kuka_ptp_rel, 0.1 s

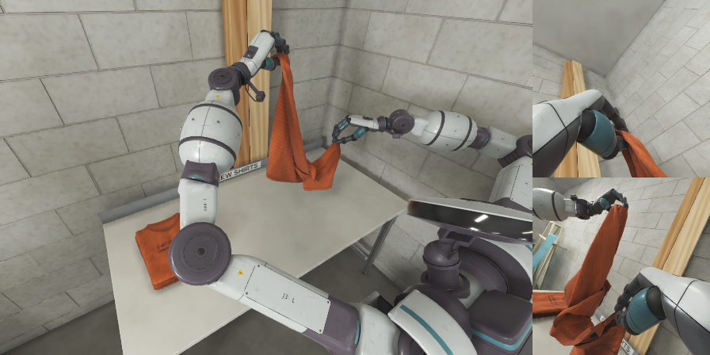R joints -2 111 50 117 116 -22 4, 701 -207 488, 37 47 -80, 66 47 59, 0, tips 23 54 151, 31 70 154, 6 66 153. L joints 150 44 -87 79 16 28 105, 788 56 836, 33 -91 -25, -9 24 -97, 0, tips 25 -49 152, 31 -69 155, 6 -65 153. Torso joints 389. Base. Camera 87 571 1004, 66 -44 -61, -54 -84 2

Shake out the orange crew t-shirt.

R: PTP_REL {A1 -0.13, A2 -0.13, A3 0.09, A4 -0.05, A5 0.14, A6 -0.05, A7 -0.24}
L: PTP_REL {A1 0.02, A2 -0.08, A3 -0.02, A4 0.00, A5 -0.01, A6 -0.06, A7 0.00}
